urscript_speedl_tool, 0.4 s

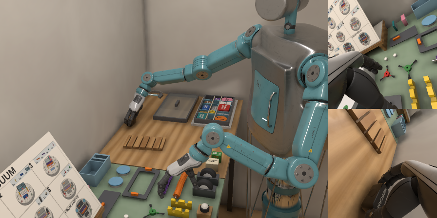R -190 859 1693, -34 93 16, -42 0 -91, 55, tips 15 10 124, 24 80 125, 7 80 125. L 26 762 992, 0 100 0, 98 0 21, 96, tips 15 12 123, 21 -106 124, 4 -106 125. Base. Camera 1668, -1 43 90, 100 3 0

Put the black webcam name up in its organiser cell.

speedl(in_tool([0.003, -0.024, -0.114, -0.03, 0.00, -0.01]), a=5) # right
rq_move(149) # right
set_thumb([0.000, 0.000, 0.000]) # right
set_index([0.000, -0.005, 0.000]) # right
set_middle([0.000, -0.003, 0.002]) # right
speedl(in_tool([0.000, 0.000, 0.000, 0.00, 0.00, 0.00]), a=5) # left
rq_move(0) # left
set_thumb([0.000, 0.000, 0.000]) # left
set_index([0.000, 0.000, 0.000]) # left
set_middle([0.000, 0.000, 0.000]) # left
set_base([0.000, 0.000, 0.000])
